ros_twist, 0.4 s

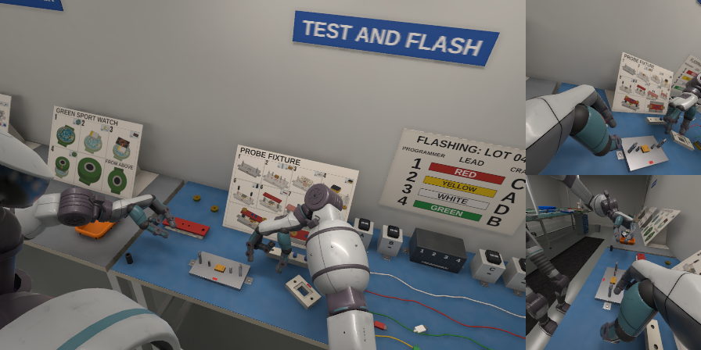R 611 -132 85, -43 -3 -90, -10 99 1, 45, tips 21 13 153, 21 103 154, 9 54 93. L 535 171 130, 14 -78 -61, -98 -17 0, 8, tips 21 -38 154, 23 -78 155, 9 -54 93. Camera 50 -398 858, 72 37 -59, 49 -87 4

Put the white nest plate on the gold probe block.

right_twist: {linear: {x: 0.022, y: -0.063, z: 0.001}, angular: {x: 0.00, y: -0.02, z: 0.74}}
right_gripper: {position: 0.046}
right_thumb: {thumb_x: 0.000, thumb_y: 0.000, thumb_z: 0.000}
right_index: {index_x: 0.000, index_y: 0.000, index_z: 0.000}
right_middle: {middle_x: 0.000, middle_y: 0.000, middle_z: 0.000}
left_twist: {linear: {x: 0.000, y: 0.000, z: 0.000}, angular: {x: 0.00, y: 0.00, z: 0.00}}
left_gripper: {position: 0.007}
left_thumb: {thumb_x: 0.000, thumb_y: 0.000, thumb_z: 0.000}
left_index: {index_x: 0.000, index_y: 0.000, index_z: 0.000}
left_middle: {middle_x: 0.000, middle_y: 0.000, middle_z: 0.000}
